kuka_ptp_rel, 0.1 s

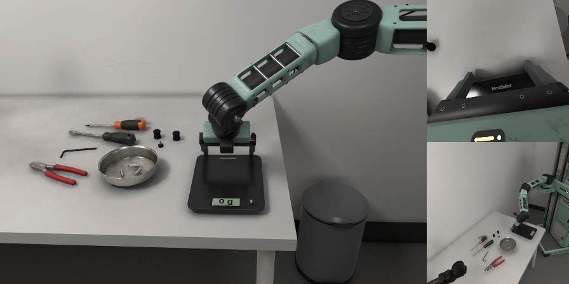R joints -21 89 64 59 79 -87 128, 752 269 22, 37 -38 -85, -71 -71 0, 110. Torso joints 660. Camera 145 819 532, 67 -55 -51, -65 -76 -4

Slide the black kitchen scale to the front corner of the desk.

PTP_REL {A1 -1.40, A2 0.25, A3 0.15, A4 -1.14, A5 0.23, A6 -0.37, A7 0.16}
